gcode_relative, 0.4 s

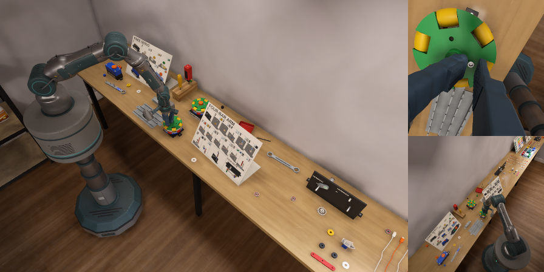R 57 -571 912, 0 0 -100, -66 75 0, 14. Base. Camera -1184 -636 2235, 64 -8 -77, -15 -99 -1

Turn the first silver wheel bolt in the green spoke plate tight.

G91 G1 X2.9 Y-10.0 Z-3.4 A0.1 B-0.1 C10.2 S14.3
